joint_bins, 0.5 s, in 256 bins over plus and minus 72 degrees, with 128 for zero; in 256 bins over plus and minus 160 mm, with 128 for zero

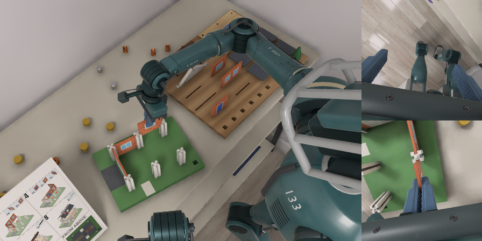R joints 82 50 -80 98 -96 85 7, 505 -223 134, 13 11 -99, 65 -76 0, 3. L joints 103 52 -79 123 -71 103 -106, 349 187 261, 0 0 -100, 0 -100 0, 110. Torso joints 369. Base. Camera 295 368 1114, 10 -53 -84, -98 -18 0

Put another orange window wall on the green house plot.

121 128 122 127 122 117 128 0 128 128 128 128 128 128 128 255 128 128 128 128
